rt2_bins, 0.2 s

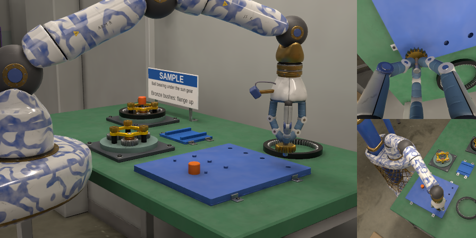R 617 -270 913, 1 1 -100, 78 63 2, 6, tips 0 -11 146, 10 6 147, -9 5 146. Base. Camera -350 -1003 1223, 63 74 -22, 76 -65 0

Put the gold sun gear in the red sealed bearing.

0 116 159 144 127 128 129 255 128 131 125 125 126 125 131 127 124 128 128 128
